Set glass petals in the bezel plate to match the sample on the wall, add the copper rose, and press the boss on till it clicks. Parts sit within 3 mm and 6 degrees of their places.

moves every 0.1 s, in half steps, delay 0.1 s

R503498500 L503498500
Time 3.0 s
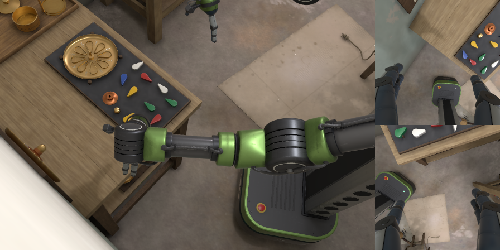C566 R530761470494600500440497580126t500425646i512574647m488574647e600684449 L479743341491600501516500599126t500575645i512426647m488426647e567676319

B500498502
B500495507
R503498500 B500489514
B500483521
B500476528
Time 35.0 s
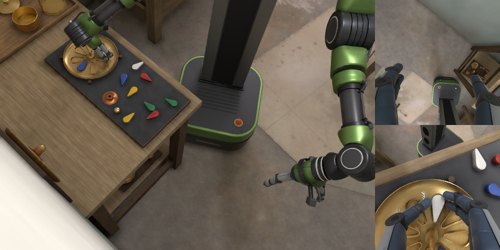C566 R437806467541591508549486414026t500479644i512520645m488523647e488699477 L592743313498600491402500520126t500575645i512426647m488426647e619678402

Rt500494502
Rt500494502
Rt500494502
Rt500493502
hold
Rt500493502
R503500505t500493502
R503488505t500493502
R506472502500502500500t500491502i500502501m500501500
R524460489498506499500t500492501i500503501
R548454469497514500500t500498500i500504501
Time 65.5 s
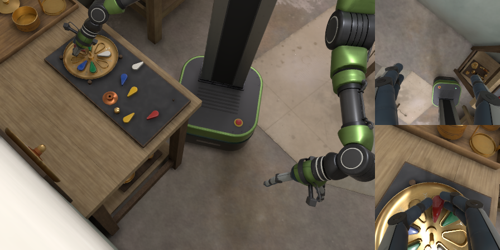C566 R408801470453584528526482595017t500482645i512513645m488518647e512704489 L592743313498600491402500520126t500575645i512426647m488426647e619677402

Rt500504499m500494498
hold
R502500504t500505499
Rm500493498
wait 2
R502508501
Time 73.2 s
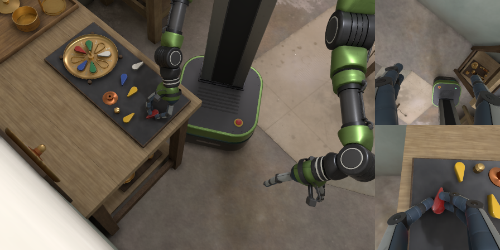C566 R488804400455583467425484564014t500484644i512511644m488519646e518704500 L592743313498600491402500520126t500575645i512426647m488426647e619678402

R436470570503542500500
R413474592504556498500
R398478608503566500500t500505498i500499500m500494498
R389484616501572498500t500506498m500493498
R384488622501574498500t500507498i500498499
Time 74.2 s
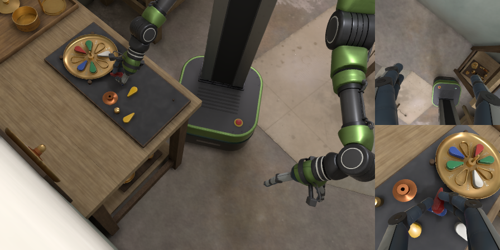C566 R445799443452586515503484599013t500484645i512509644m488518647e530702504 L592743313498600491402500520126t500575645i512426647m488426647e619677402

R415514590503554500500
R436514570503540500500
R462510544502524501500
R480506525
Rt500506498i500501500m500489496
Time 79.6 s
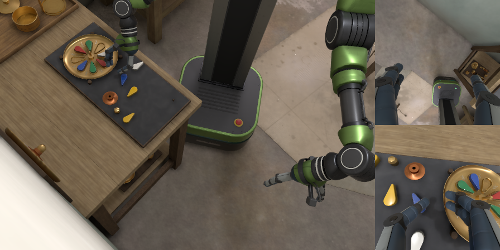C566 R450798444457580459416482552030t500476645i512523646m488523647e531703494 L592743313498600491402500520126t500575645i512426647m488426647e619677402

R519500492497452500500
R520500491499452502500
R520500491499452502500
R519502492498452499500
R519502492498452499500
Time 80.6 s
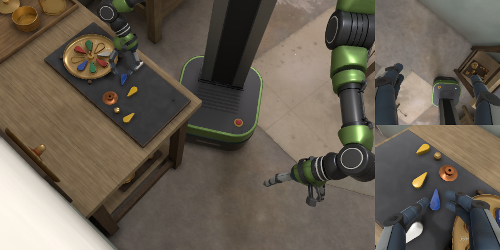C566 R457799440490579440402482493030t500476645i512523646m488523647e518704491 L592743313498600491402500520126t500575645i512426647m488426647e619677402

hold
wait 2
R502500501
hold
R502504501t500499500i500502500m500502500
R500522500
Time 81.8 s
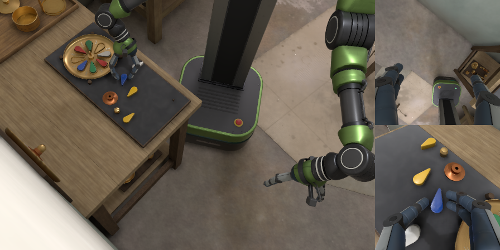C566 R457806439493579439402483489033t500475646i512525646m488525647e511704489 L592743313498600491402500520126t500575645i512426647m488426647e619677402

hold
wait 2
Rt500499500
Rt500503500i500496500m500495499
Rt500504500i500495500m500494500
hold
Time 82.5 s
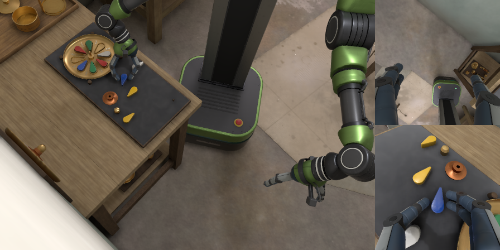C566 R457806439493579439402483489028t500477645i512522646m488522646e511704489 L592743313498600491402500520126t500575645i512426647m488426647e619677402

Rt500504500i500495500m500495500
Rt500504500i500495500m500495500
Rt500504500
R502500501t500501500i500499500m500498500
Rt500505498i500498499m500495498
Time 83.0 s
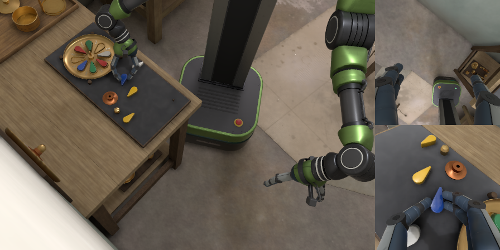C566 R457807439493579439402483489020t500481645i512517646m488518647e511704489 L592743313498600491402500520126t500575645i512426647m488426647e619677402

Rt500509497i500495498m500492497
Rt500509496
R502498501t500506498i500497499
R502488501t500502500i500501501m500494499
R501474506i500502501m500493498
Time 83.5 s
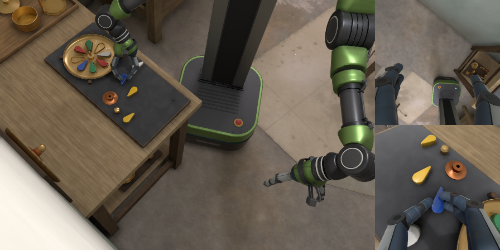C566 R457807439493579439402483489015t500483644i512512645m488519647e511704489 L592743313498600491402500520126t500575645i512426647m488426647e619677402

R490462522500506500500
R475456544502512501500t500503499m500494498
R452458572504522501500
R435462597504528501500
R423474612507534501500t500506498i500498499m500493498
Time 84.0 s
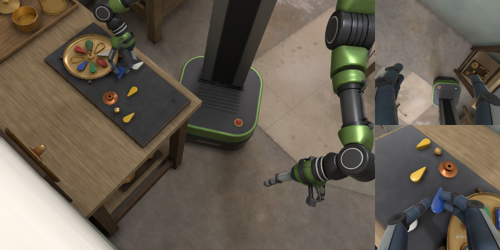C566 R452799446488580441402483496017t500481645i512514646m488518647e515704490 L592743313498600491402500520126t500575645i512426647m488426647e619678402

R418486621507536501500t500507498m500492498
R418500619507536501500t500508497i500497499m500491497
R424510611507534501500i500497499m500490497
R439522592506528499500t500508497i500497499m500488496
R455526569506522499500t500508497i500497499
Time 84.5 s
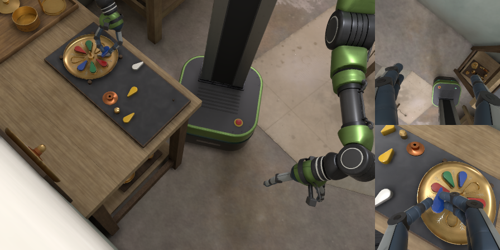C566 R436798469475582448403482518014t500483644i512511645m488518647e507704492 L592743313498600491402500520126t500575645i512426647m488426647e619677402

R475520544
R488512524
Rt500506498i500501500m500489496
Rt500503499i500503501m500491497
Rt500502500i500504502m500492498
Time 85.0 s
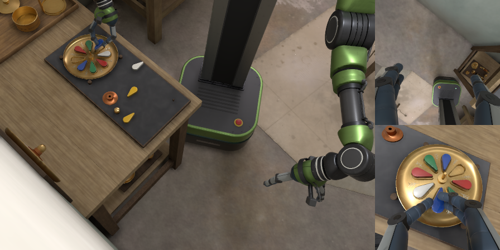C566 R431801476472583452405482525013t500483644i512510644m488518647e502703493 L592743313498600491402500520126t500575645i512426647m488426647e619677402

hold
hold
Rm500493498
R502498501
hold
R503498500
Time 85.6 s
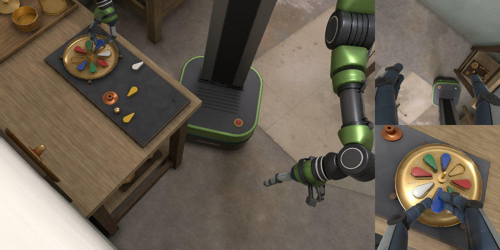C566 R430801476472583452405482525017t500481645i512513646m488517647e502703493 L592743313498600491402500520126t500575645i512426647m488426647e619677402

hold
hold
R502510501
R500518500497498500500
R500522500496498502500i500501500m500494498
R502520501495498503500
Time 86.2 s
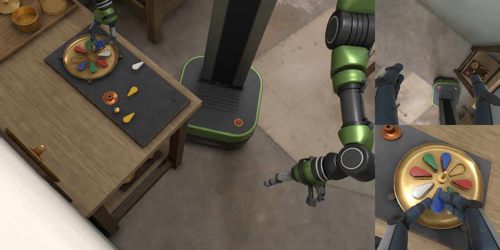C566 R430804475472582451405482525017t500481645i512513646m488517647e500703494 L592743313498600491402500520126t500575645i512426647m488426647e619677402

R502516501493498505500
R503510503491500505500t500503499m500495498
R503506503t500501500m500498500
R503502503495500503500t500499500m500501500
Rt500498500i500502500m500502500
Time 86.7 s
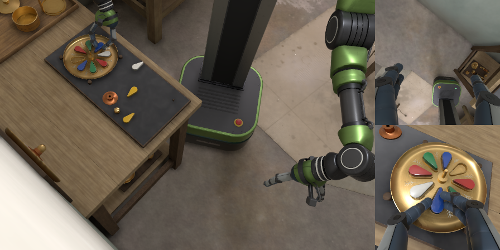C566 R430806475470579447405481525018t500481645i512514646m488518647e497702495 L592743313498600491402500520126t500575645i512426647m488426647e619677402

Rt500496500i500504500m500503500
Rt500495500i500505500m500504500
Rt500494500i500507500m500505499
Rt500494500m500503499
Rt500494501i500504501
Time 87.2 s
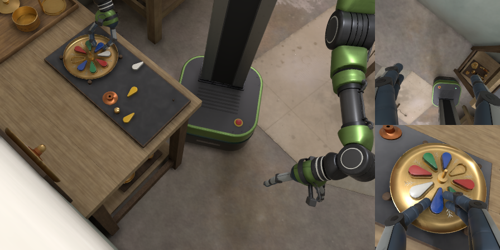C566 R430806475469579447405480525028t500477645i512520646m488523647e497702495 L592743313498600491402500520126t500575645i512426647m488426647e619677402

Rm500499500
Rt500495501m500499500
Ri500501500
hold
Rt500496501
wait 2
R504486501
R508472499
R524466489500506500500t500499501
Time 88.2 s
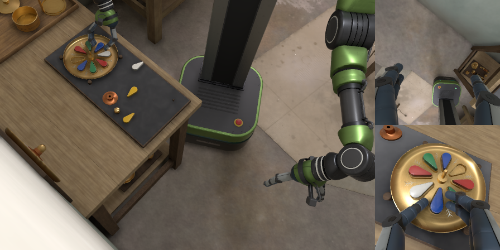C566 R430804475470579447405480525034t500472646i512523646m488523646e498703495 L592743313498600491402500520126t500575645i512426647m488426647e619677402

R548470475497512500500t500503500
R581476457494522501500t500504500
R606480442493530502500
R625484431492534504500
R631488426492538504500
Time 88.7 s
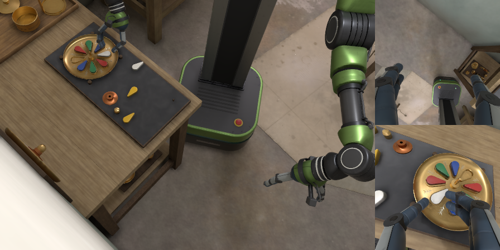C566 R447799465460577451411481541030t500475646i512523646m488523646e522704489 L592743313498600491402500520126t500575645i512426647m488426647e619677402

R627494428492536504500
R619498434493534505500
R597504450493528505500
R574506465495520503500
R546506481496512502500
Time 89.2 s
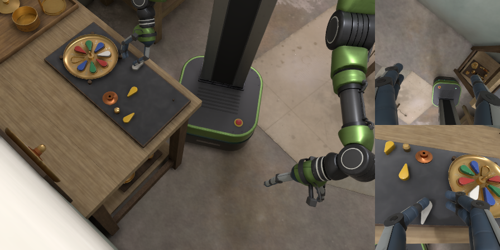C566 R466799454450575457421481558030t500475646i512523646m488523646e548699490 L592743313498600491402500520126t500575645i512426647m488426647e619677402

hold
hold
hold
hold
hold
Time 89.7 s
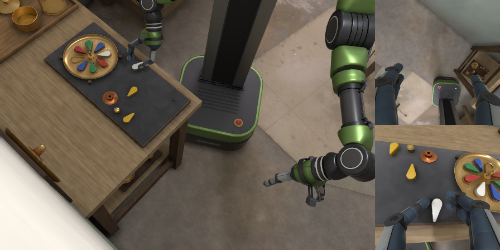C566 R469799452449574457422481560030t500475646i512523646m488523646e551698492 L592743313498600491402500520126t500575645i512426647m488426647e619677402

hold
hold
R501500506
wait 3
R501524506t500499499i500501500m500502500
R499544504
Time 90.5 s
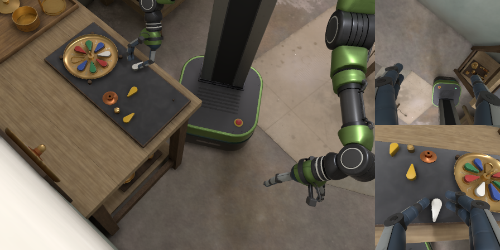C566 R468801453449574457422481560031t500475646i512523646m488523647e550698492 L592743313498600491402500520126t500575645i512426647m488426647e619677402

R499548504t500499500
R500538503i500501500
hold
hold
hold
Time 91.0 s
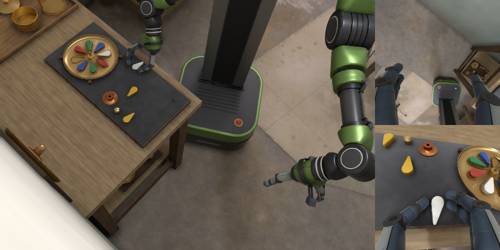C566 R468806453449574457422481560033t500475646i512524647m488525647e545700492 L592743313498600491402500520126t500575645i512426647m488426647e619677402

hold
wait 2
Rt500505500i500495500m500495500
hold
Rt500505500i500495500m500495500
R502502504t500505500i500495500m500495500
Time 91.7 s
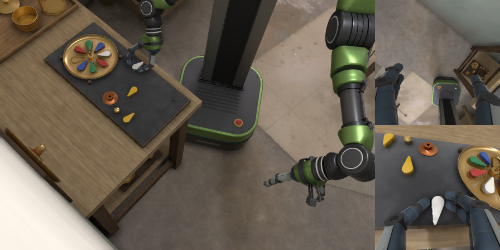C566 R468807453449574457422481560025t500479646i512521647m488521647e545700492 L592743313498600491402500520126t500575645i512426647m488426647e619677402

Rt500504500i500495500m500495500
Rt500502499i500498499m500498499
Rt500505498i500498499m500496499
Rt500506497i500497498m500495498
R502494504t500504499i500499500m500497499
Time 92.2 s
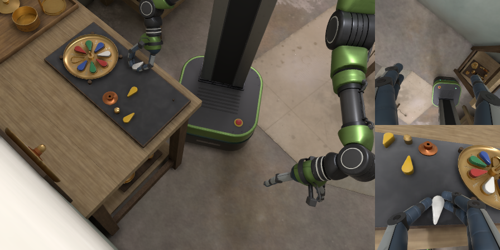C566 R468807453449574457422481560018t500482645i512516646m488519647e545700492 L592743313498600491402500520126t500575645i512426647m488426647e619677402

R502482504i500499500m500495499
R493460505500502500500
R475434506499506502500
R453420508500510503500m500494498
R426416510499516504500
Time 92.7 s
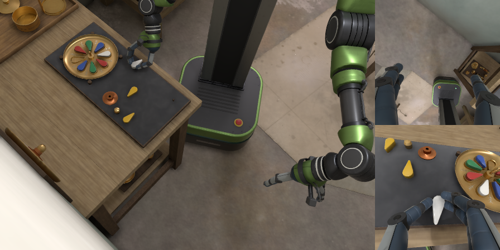C566 R466800453448574458423481561017t500482645i512515646m488519647e549698492 L592743313498600491402500520126t500575645i512426647m488426647e619677402

R406424512499518504500
R395438513497522503500
R389452513499522504500
R386466514499522504500
R388482512498522506500
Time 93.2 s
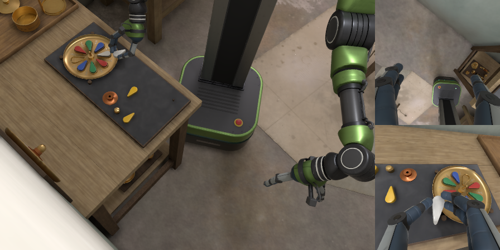C566 R447787455441573465433480571017t500482645i512515646m488519647e544700491 L592743313498600491402500520126t500575645i512426647m488426647e619677402

R388496512498524506500
R388510512499524504500
R388524512499524504500
R393538512501522506500t500505499i500498500m500494498
R399550511501520506500t500506498m500493498
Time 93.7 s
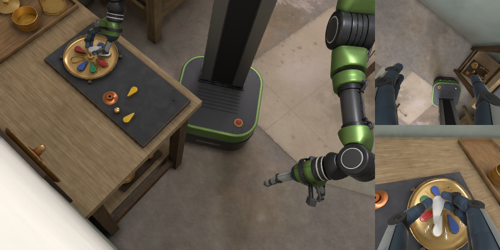C566 R423788457434571474445478581017t500482645i512515645m488519647e527704491 L592743313498600491402500520126t500575645i512426647m488426647e619677402

R413560509500518503500t500507498i500497499m500492498
R431570509500514503500t500508497i500497499m500491497
R455562508502510501500t500508497i500497498m500490496
Rt500508497i500497499m500489496
R493518505m500488496
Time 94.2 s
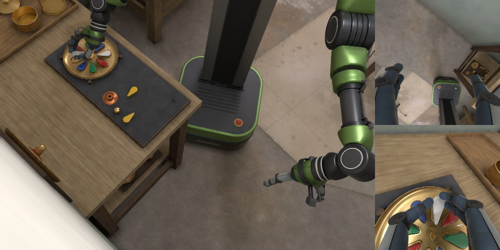C566 R408800458430569482454477586014t500484645i512511644m488519647e509704490 L591743313498600491402500520126t500575645i512426647m488426647e619677402

hold
Rt500504499i500502501m500490497
Rt500502500i500504502m500492498
hold
Rm500493498
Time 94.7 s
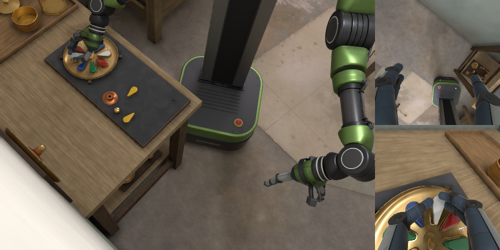C566 R407801459430569483455476586015t500483645i512512645m488519647e508704490 L592743313498600491402500520126t500575645i512426647m488426647e619677402

Ri500501500
R503498500
hold
hold
hold
hold
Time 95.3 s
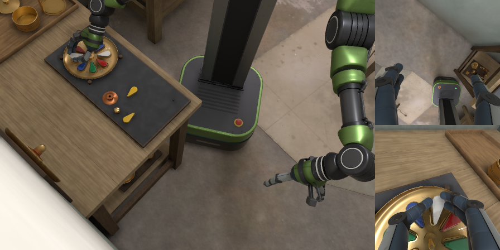C566 R407801458430569483455476586016t500482646i512513645m488519647e508704490 L592743313498600491402500520126t500575645i512426647m488426647e619677402

R500508500500502500500
R500516500500504500500
R501520498501504498500
R503518500501502496500
R504516501502502491500
R503512503502500488500t500503499m500495499
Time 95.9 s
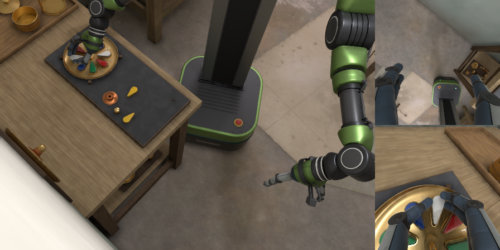C566 R407804458431570484456476587016t500482646i512513645m488519647e505704489 L592743313498600491402500520126t500575645i512426647m488426647e619677402

Rt500501500m500498500
Rt500499500i500501500m500501500
Rt500497500i500503500m500502500
Rt500496500i500504500m500503500
R503500503t500495500i500505500m500504500
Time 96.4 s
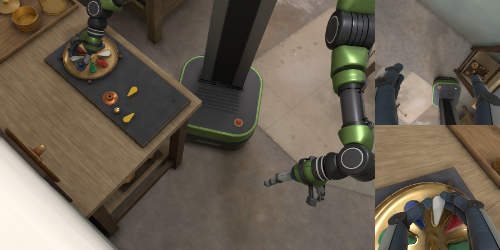C566 R407806458434574485455478587020t500481645i512516645m488521647e503704489 L592743313498600491402500520126t500575645i512426647m488426647e619677402

Rt500494501i500506501m500504500
Rt500494501i500505501m500501500
Rt500494501i500504501
Rt500494500
Rt500494500i500502500
